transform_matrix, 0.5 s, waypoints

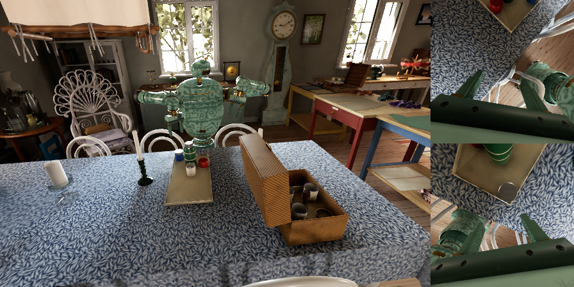R 564 -181 180, 1 1 -100, 63 -77 0, 74. L 500 204 256, 17 -30 -94, -88 -47 -1, 76. Base. Camera 1786 -55 683, -89 9 -44, 11 99 -3
right matrix: 0.774 0.633 0.008 0.564 0.633 -0.774 0.009 -0.181 0.012 -0.002 -1.000 0.180; gripper: 0.074
left matrix: 0.439 -0.883 0.165 0.500 -0.831 -0.469 -0.300 0.204 0.343 -0.005 -0.939 0.256; gripper: 0.076
base: 0.000 0.000 0.000

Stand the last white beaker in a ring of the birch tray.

right matrix: 0.773 0.634 0.001 0.613 0.634 -0.773 -0.003 -0.174 -0.001 0.003 -1.000 0.097
left matrix: 0.439 -0.883 0.164 0.500 -0.830 -0.469 -0.301 0.204 0.343 -0.004 -0.939 0.255
